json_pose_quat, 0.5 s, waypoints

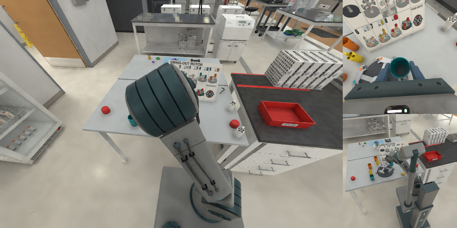R 554 165 182, 58 -27 -76, -43 -90 0, 53. Base. Head 6 50. Camera 0 158 689, 64 7 -76, 11 -99 0
{"arm": {"position": [0.554, 0.165, 0.182], "rotation": [0.073, 0.916, -0.206, 0.336], "gripper": 0.053}, "base": [0.000, 0.000, 0.000], "head": [0.105, 0.871]}

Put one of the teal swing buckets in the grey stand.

{"arm": {"position": [0.561, 0.179, 0.144], "rotation": [0.073, 0.917, -0.204, 0.336], "gripper": 0.043}}
